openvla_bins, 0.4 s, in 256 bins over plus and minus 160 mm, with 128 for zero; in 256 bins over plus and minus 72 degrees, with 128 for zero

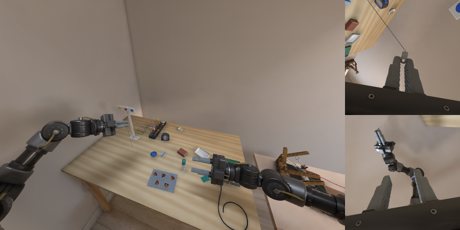R 97 218 505, -97 -10 23, -8 99 13, 40. L -270 50 667, 66 -4 75, -22 -96 15, 9. Base. Camera 726, 0 -85 -53

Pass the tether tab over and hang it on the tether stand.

128 128 128 128 128 128 93 77 96 167 114 114 98 16 128 128 128
